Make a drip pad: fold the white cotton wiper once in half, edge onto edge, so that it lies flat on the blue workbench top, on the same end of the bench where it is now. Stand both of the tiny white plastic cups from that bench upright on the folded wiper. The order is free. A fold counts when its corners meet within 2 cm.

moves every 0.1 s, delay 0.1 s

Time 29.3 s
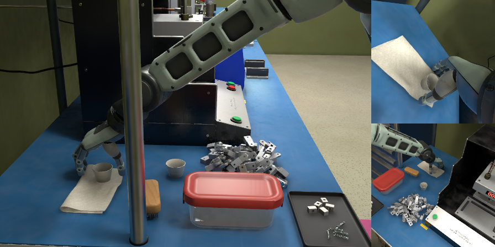C522 R453602445501598517400500507071t512497605i518581605m503581605r490581602l477582589e566503414

R515471502498497500500
R527474506497493500500
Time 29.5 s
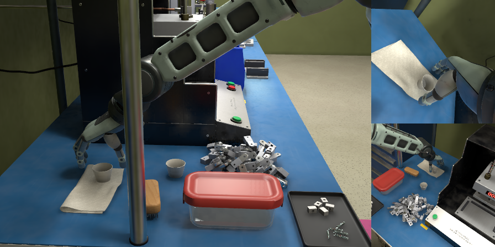C522 R456596445501599516400500505071t513497605i518581605m503581605r490581602l477582589e571500416

R540485509495489499500
R547496510494486499500
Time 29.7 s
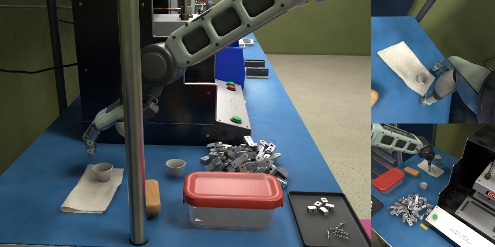C522 R464593447500599513400501497071t513497605i518581605m503581605r490581602l477582589e579496423

R550501509494485499500
R548504508494486499500
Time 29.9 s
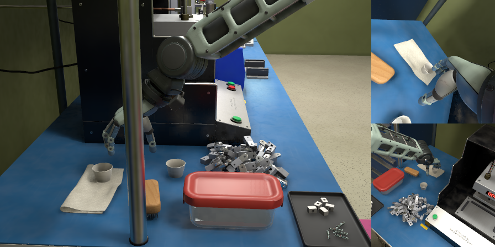C522 R475594448500600508401501486071t513497605i518581605m503581605r490581602l477582589e588493431

R544506508494487499500
R537505507495489500500
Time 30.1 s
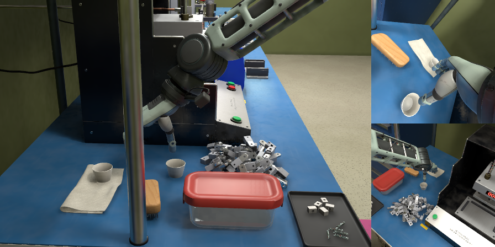C522 R484595450500600504403501476071t513497605i518581605m503581605r490581602l477582589e594491434

R527504505496492500500
R517503502498495499500
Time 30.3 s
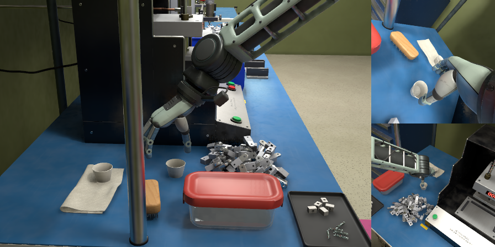C522 R490596451499600501405499470071t513497605i518581605m503581605r490581602l477582589e598490435

R507501501499498499500
hold
